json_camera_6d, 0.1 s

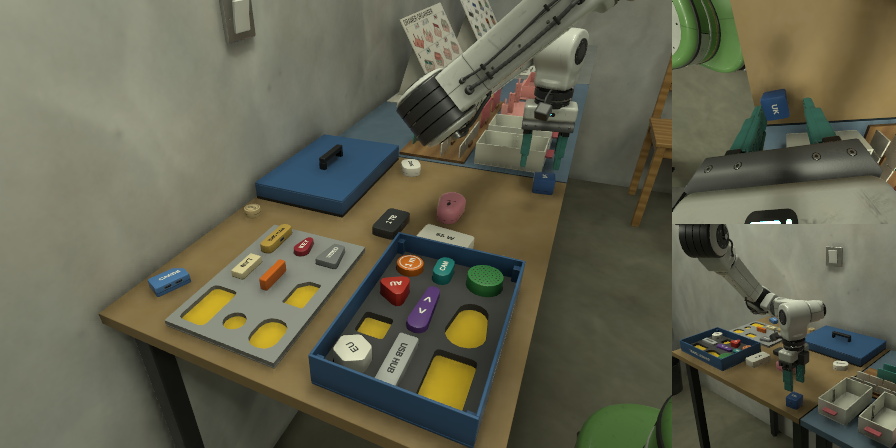R 429 -132 976, 5 85 52, -93 -15 33, 53. Base. Camera 488, -5 -85 -52
{"arm": {"position": [0.429, -0.132, 0.976], "rotation": [-0.362, 0.497, -0.789, -0.931, -0.152, 0.332], "gripper": 0.053}, "base": [0.000, 0.000, 0.000]}

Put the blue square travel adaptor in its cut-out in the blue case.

{"arm": {"position": [0.447, -0.122, 0.985], "rotation": [-0.356, 0.506, -0.785, -0.933, -0.152, 0.326], "gripper": 0.053}, "base": [0.000, 0.000, 0.000]}
